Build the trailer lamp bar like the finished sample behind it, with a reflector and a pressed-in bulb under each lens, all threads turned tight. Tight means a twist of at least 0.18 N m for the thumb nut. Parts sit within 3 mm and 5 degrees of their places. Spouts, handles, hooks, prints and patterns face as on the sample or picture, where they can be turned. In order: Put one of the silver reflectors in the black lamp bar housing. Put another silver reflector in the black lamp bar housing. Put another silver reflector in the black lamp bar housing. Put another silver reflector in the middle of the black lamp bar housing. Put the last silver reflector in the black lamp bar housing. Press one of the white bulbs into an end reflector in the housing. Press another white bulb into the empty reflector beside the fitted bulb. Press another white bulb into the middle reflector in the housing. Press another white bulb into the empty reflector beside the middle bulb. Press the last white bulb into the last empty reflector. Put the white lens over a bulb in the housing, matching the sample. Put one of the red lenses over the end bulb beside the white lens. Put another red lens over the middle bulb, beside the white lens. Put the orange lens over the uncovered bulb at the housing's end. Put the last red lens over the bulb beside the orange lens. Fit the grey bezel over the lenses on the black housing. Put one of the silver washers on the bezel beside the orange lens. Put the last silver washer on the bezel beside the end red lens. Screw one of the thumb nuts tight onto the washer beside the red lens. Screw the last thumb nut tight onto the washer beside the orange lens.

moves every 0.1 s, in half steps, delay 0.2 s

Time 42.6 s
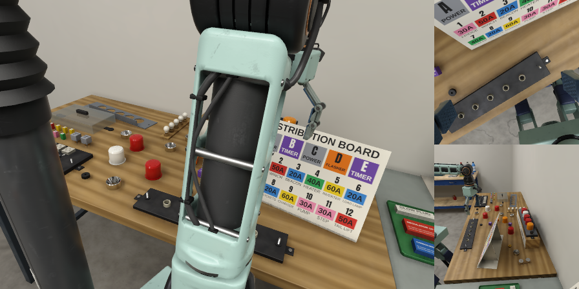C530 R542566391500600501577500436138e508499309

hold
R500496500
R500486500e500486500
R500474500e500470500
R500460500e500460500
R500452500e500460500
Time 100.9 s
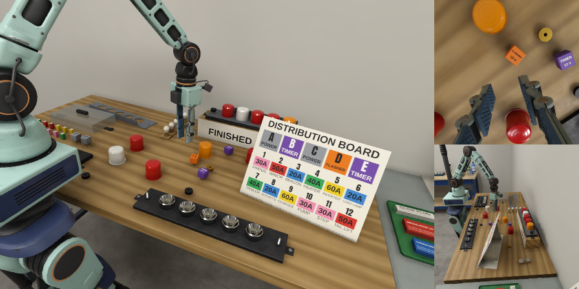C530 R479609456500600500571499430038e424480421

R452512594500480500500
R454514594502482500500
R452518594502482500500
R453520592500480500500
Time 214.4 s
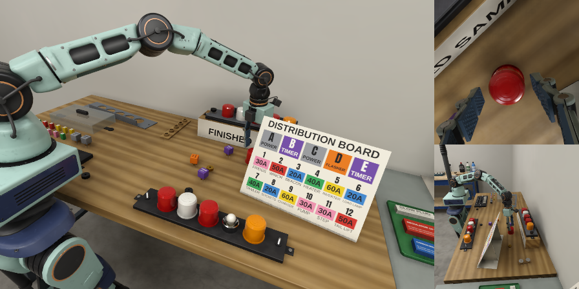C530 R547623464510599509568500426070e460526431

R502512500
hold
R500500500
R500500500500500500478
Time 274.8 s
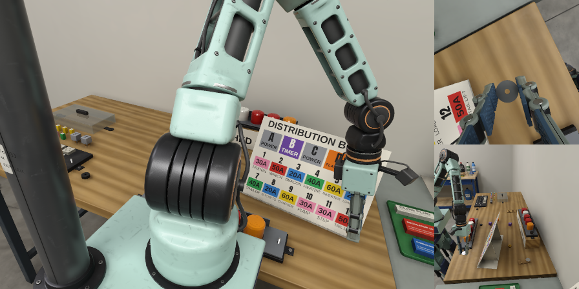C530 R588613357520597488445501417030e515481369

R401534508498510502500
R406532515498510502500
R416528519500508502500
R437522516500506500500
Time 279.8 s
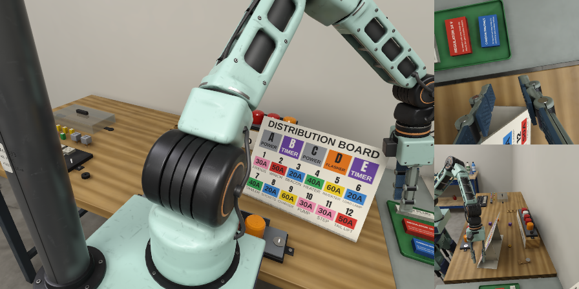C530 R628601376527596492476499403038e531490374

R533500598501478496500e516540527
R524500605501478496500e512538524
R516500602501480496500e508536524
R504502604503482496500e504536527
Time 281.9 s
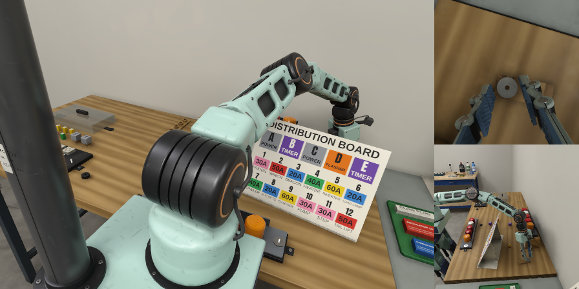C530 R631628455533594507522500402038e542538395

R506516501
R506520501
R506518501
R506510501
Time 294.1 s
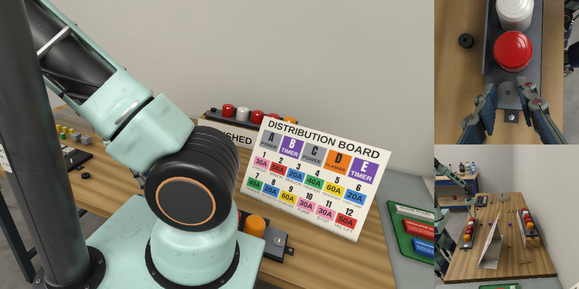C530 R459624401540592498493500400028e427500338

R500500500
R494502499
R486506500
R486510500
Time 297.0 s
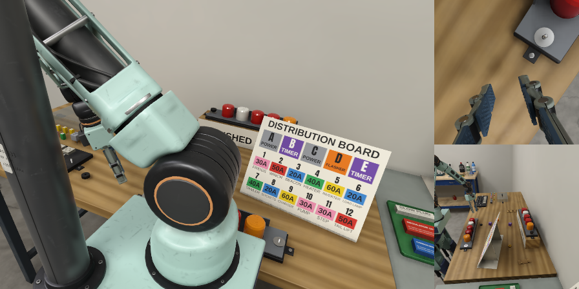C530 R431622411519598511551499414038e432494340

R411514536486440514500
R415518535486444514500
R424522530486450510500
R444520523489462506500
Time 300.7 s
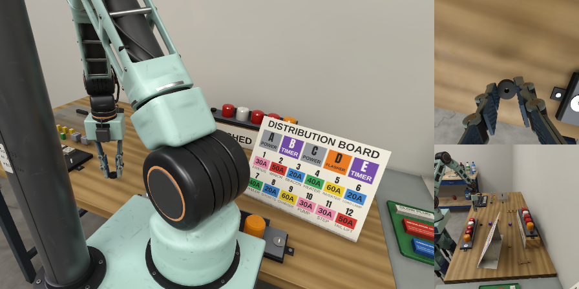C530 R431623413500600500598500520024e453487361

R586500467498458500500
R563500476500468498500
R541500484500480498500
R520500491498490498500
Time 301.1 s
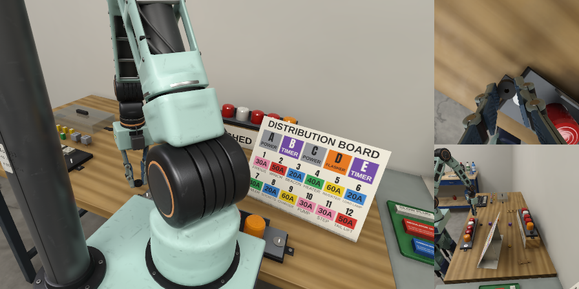C530 R451623405499600500586500552024e468480362

hold
hold
hold
R505502493
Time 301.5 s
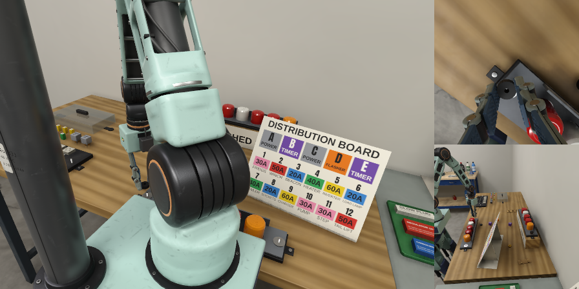C530 R455623404500600500582500558024e471478361

R512504486
R510506487
R508510491
R503514494
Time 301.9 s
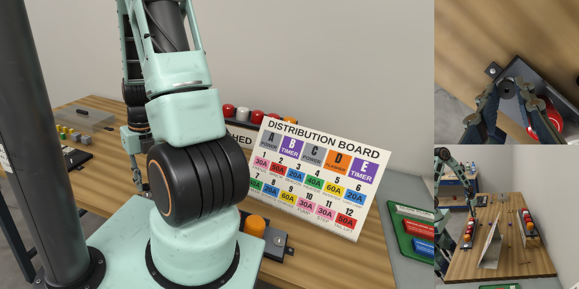C530 R456624402500600500582500557024e471478361

R500514498
R500512500
R500512500
hold
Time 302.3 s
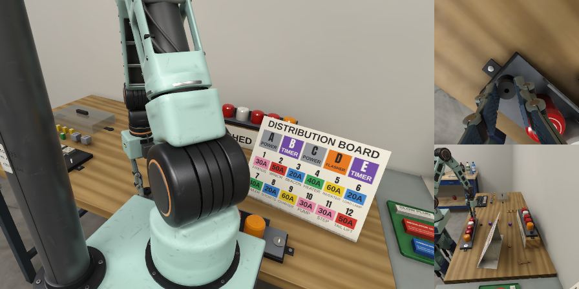C530 R457627401500600500582500557024e471479362

hold
R500504500502548500500e481502493
R500504500502598500500
R500504500500614500500
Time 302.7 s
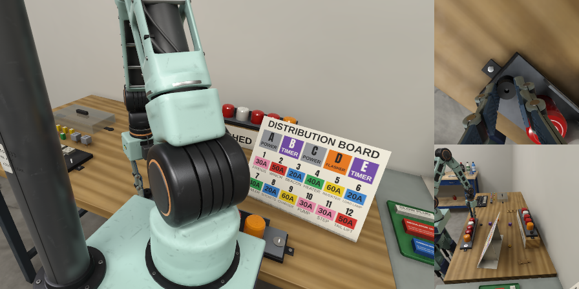C530 R457628401500600500585500553024e470479363

R500504500500612498500
R500504500500586498500
R500504500500556500500
R500504500500542500500
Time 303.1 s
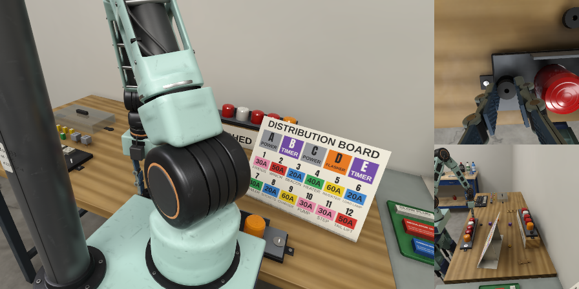C530 R457628401500600500599500484024e464480360

R498504500500540498500
R498504500500540500500
R498504500500544500500e479508491
R498504500500572500500
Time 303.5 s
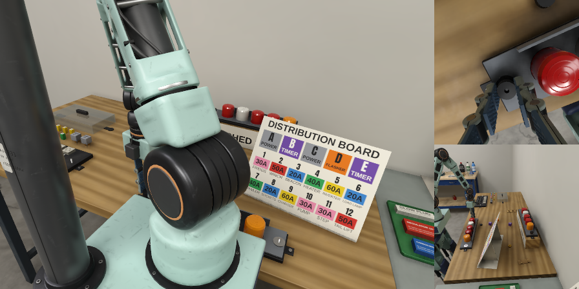C530 R457628401500600500584500446024e461481358

R498504500500602498500
R498504500500614498500
R498504500500616498500
R498504502500618500500
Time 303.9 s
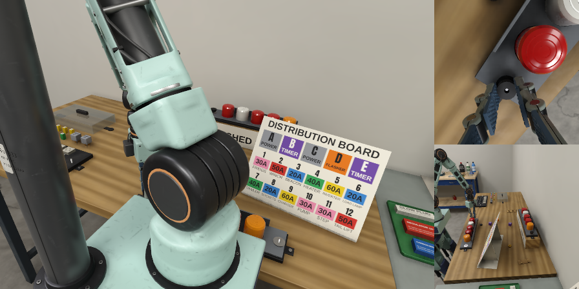C530 R457628401500600500539500408024e455482355

R498504502500616500500
R498504502500616498500e451526478
R498504502500610498500
R498504502500586498500
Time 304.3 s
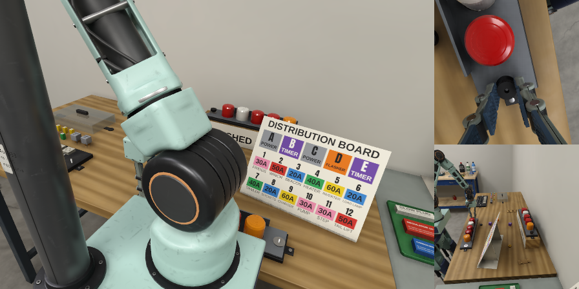C530 R457628401500600500454500411024e448485352

R498504502500556500500
R498504502500542500500
R498504502500540500500
R498504502500538500500
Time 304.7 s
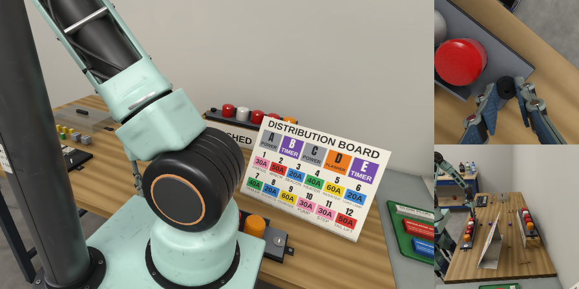C530 R457628401500600500413500450024e441489348

R498504502500544498500
R498504502500572498500e470524485
R498504502500592498510
R497502504500566500508
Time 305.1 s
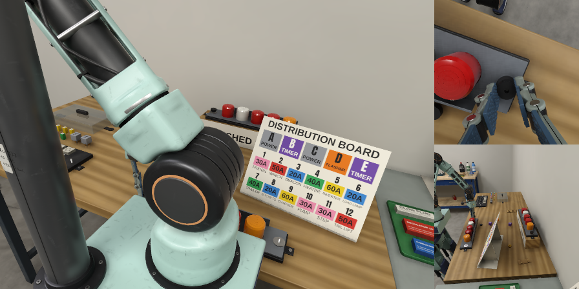C530 R457628401500600500402500482024e438491347

R500502502500526500500
hold
hold
hold
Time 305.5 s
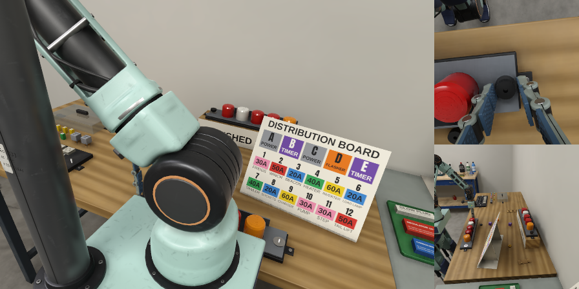C530 R457628401500600500402500521033e434495345

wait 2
R500500498500454500500
R500500498500404500500e526478512
R500500498500386502500
R500500500500388502500
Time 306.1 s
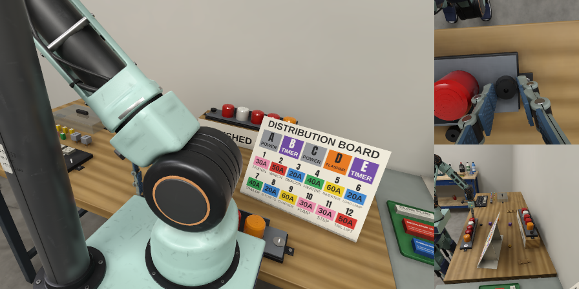C530 R457628401500600500400500507033e435494345

R500500500500386502500
R500500500500386500500e534480518
R500500500500388500500
R500498500500386502500
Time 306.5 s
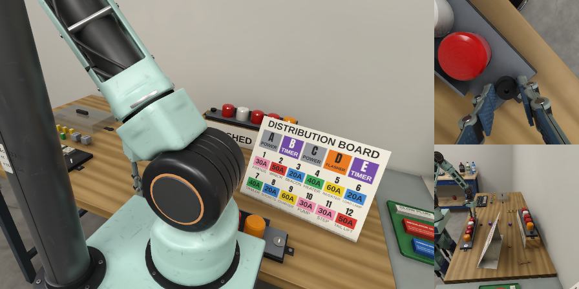C530 R457628401500600500430500428033e443488350

R500498500500388502500
R500500500500388502500
R500500500500388502500e534490518
R502500500500386500500
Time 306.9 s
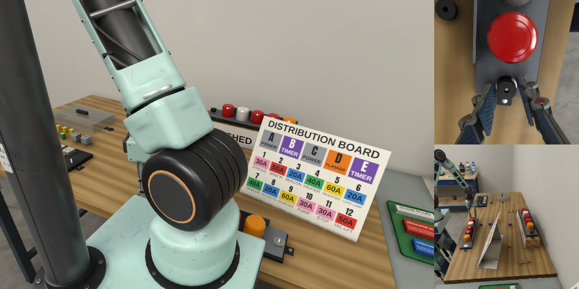C530 R457628401500600500499500400033e452484354

R500500498500386500500
R500500500500386502500
R500500502498388502500
R500500500498388500500
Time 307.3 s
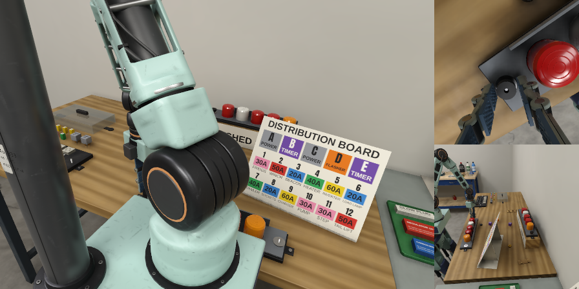C530 R457628401500600500583500444033e459481357

R500500500500388500500
R500500500500386502500
R500500500500388502500
R500500500500390502500
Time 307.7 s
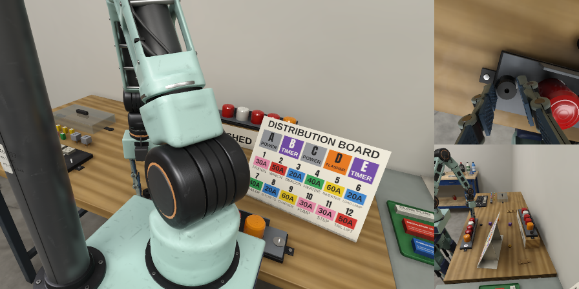C530 R457628401500600500596500526033e467480361

R500500500500388500500
R502500500500388500500
R500500500498386502500e528500515
R500500500498386502500
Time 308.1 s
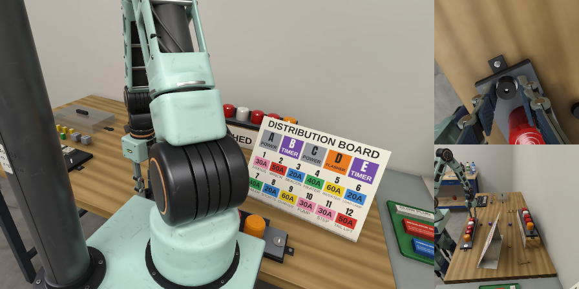C530 R457628401500600500543500590033e474479365

R500500500500386500500
R500500500500388500500
R500500500500388502500
R500500502500388502500
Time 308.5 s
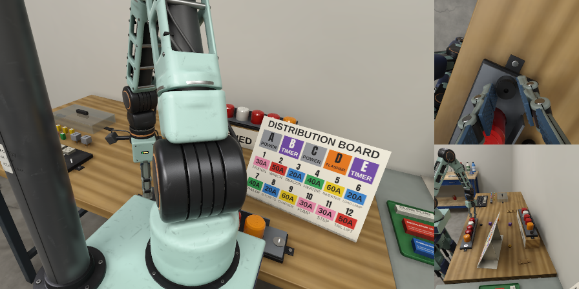C530 R457628401500600500458500591033e481480368

R502500500500388500500
R500500500498390500500
R500500500498388502500
R500500502500388502500
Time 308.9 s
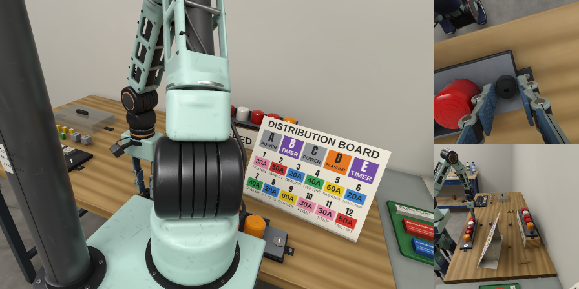C530 R457628401500600500407500536033e489481372

R500500500500388502500e532512515
R498500500500396502500
R500500500500436500500
hold
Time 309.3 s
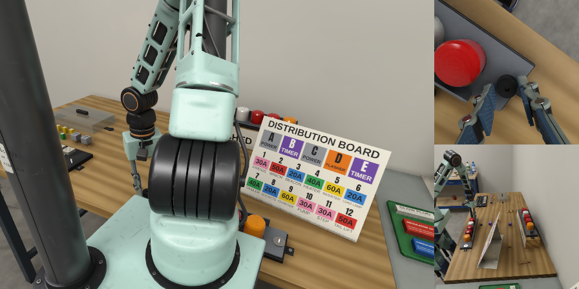C530 R457628401500600500417500444033e497484376

R500500500500498500500
hold
hold
R498500498500502500488
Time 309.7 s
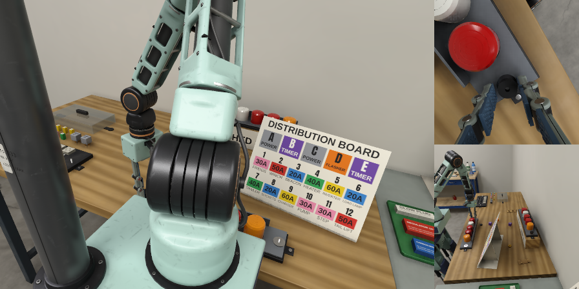C530 R457628401500600500437500423033e500485377

R499500496
R500500498500502500500
R500500500500510500500
R500500498500548500492
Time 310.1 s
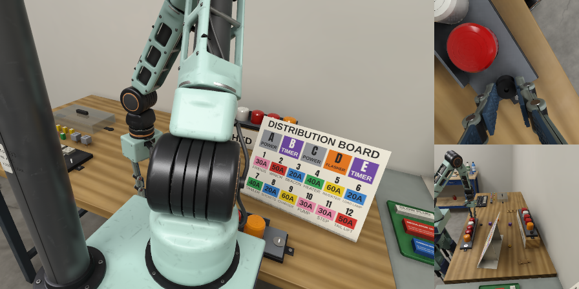C530 R457628401500600500436500423025e500485377

R500500498500588500500
R500500498500610500500
R500500498500612498504
R500500498500612498500
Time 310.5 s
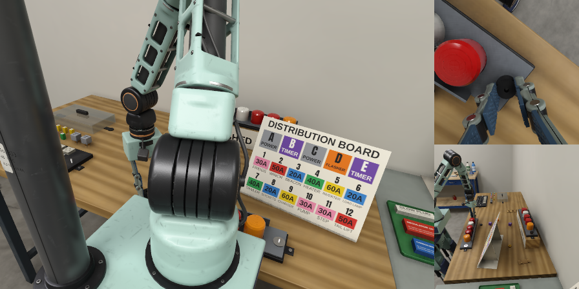C530 R457628401500600500413500450025e496483376

R500500498500612498500
R500500498500612498500e458492481
R500500498500612498500
R500500498500612498500
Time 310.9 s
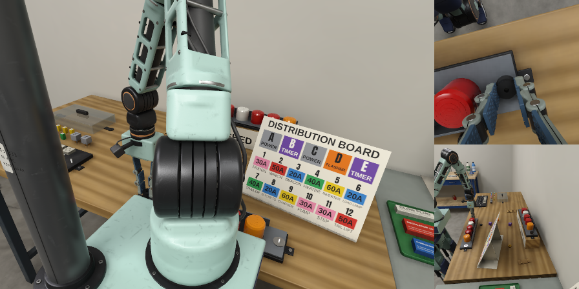C530 R457628401500600500406500534025e489481372

R500500498500614498500
R498500498498614498500
R498500498498614498500
R498500498500614500500e462498482
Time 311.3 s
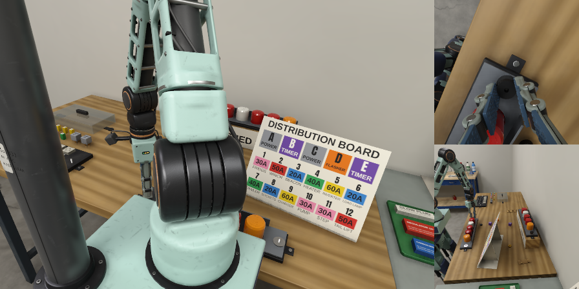C530 R457628401500600500475500597025e481480368

R500500498500612500500
R498500500500612498500
R498500500500612498500
R498500500500614498500
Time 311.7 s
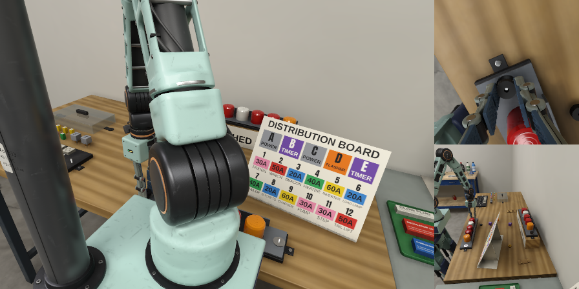C530 R457628401500600500558500582025e474479365

R500500500500612498500
R500500500500614498500
R500500500500616498500
R500500500500614498500
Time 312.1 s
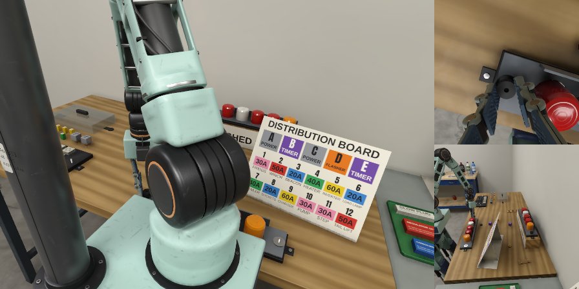C530 R457628401500600500600500509025e467480361

R500500500500614498500
R500500500500612498500e453512476
R500500500498612498500
R500500500498612498500
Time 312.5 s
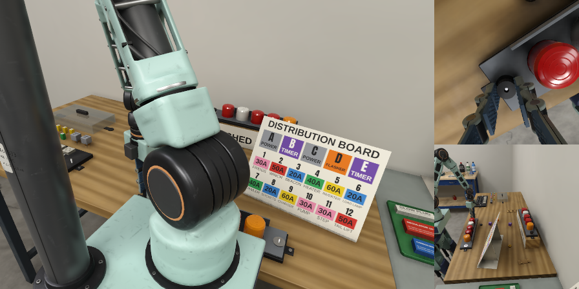C530 R457628401499600500571501429025e460481358

R500500500498614498500
R500500500498612498500
R500500500500608498500
R500500500500582498500
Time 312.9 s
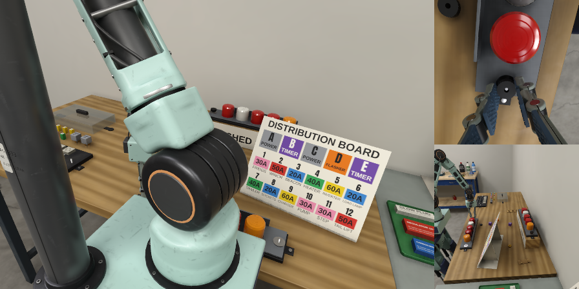C530 R457628401499600500492500400025e451484353

R500500500500554498500
R500500500500538498500
R500500500500538500500e482512489
R500500500500538500500
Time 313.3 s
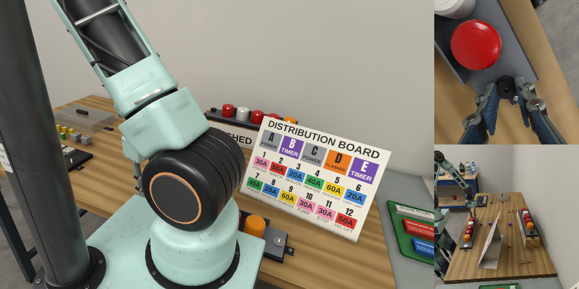C530 R457628401500600500441500420025e445487350

R500500498500542498500
R500500498500568498500
R500500498500598498500
R500500500500610498500
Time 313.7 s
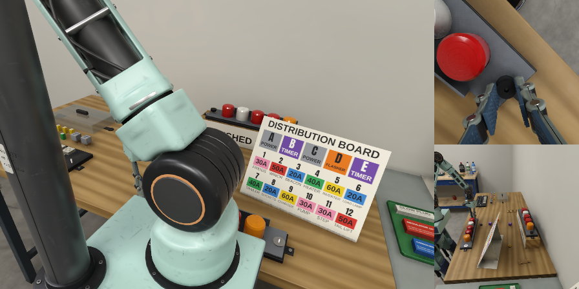C530 R457628401500600500417500444025e441489348

R500500500498606498510
R500500500498568498508
R500500500500522498500
hold
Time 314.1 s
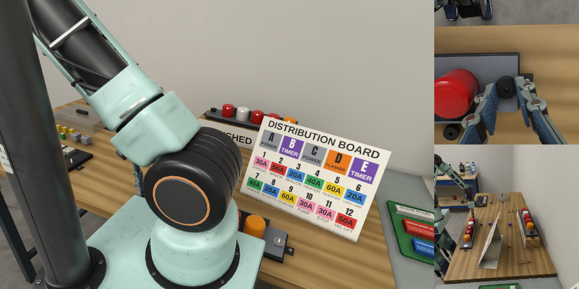C530 R457628401500600500402500517030e434494345

R500500500
hold
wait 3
R500500500500452502500e511492508
R500500500500404502500
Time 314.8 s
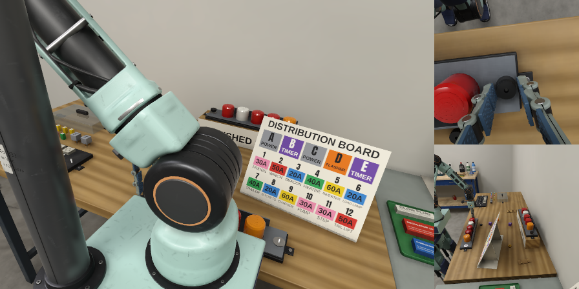C530 R457628401500600500402500521033e433495344

R502500500500386500500
R500500500500386500500
R500500500500388502500
R500500500500388502500
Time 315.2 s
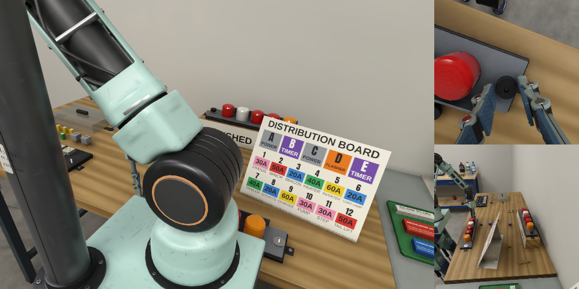C530 R457628401500600500406500465033e438491347

R500500500500388500500e534480518
R500500500500386500500
R500500500500384502500
R500500500500386502500
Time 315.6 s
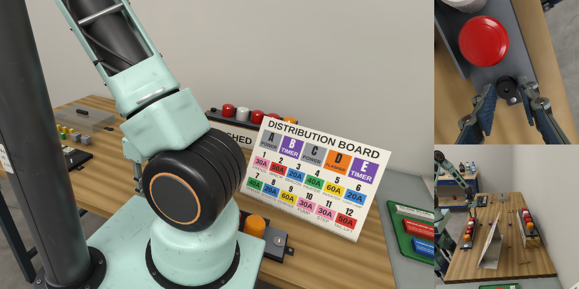C530 R457628401500600500465500406033e447486351

R500500498500386502500e534488516
R500500498500386500500
R500498500500390500500
R500500500498386502500
